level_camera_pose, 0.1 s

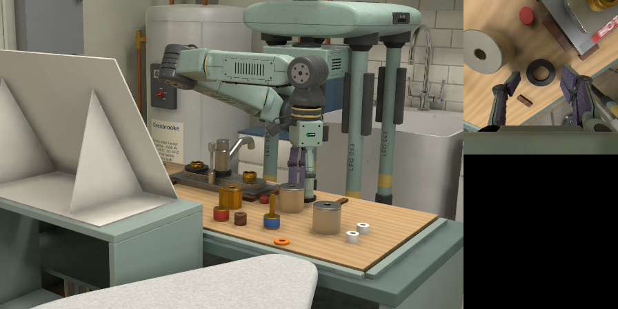R 161 369 1348, 0 100 0, -16 0 99, 75. Camera 412, 0 22 98, 100 -2 0
R540592587500600500484500599075

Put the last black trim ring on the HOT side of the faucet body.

R541595587500600500484500599075
